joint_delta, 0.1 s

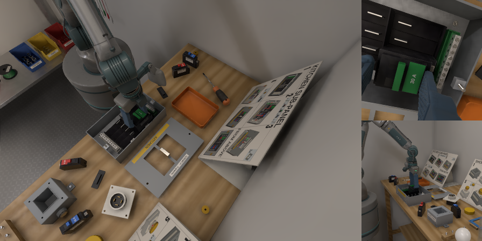R joints 15 12 124 8 45 -22, 429 -81 79, 0 10 -100, -4 99 10, 62. Torso joints 103. Base. Camera 781 -261 713, -30 34 -89, 76 65 -1

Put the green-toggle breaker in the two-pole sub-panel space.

R491478494497527519500 B500500500
